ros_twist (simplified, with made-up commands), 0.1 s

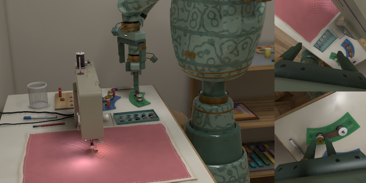R 198 -288 50, -1 -1 -100, 61 79 -2, 29. L 409 -43 252, 0 0 -100, 0 -100 0, 110. Base. Camera 1397 1222 696, -59 -74 -33, -78 63 -2

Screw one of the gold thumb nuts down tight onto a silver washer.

right_twist: {linear: {x: 0.007, y: -0.003, z: 0.002}, angular: {x: 0.04, y: 0.03, z: 2.11}}
right_gripper: {position: 0.029}
left_twist: {linear: {x: 0.000, y: 0.000, z: 0.000}, angular: {x: 0.00, y: 0.00, z: 0.00}}
left_gripper: {position: 0.110}
cmd_vel: {linear: {x: 0.000, y: 0.000}, angular: {z: 0.00}}
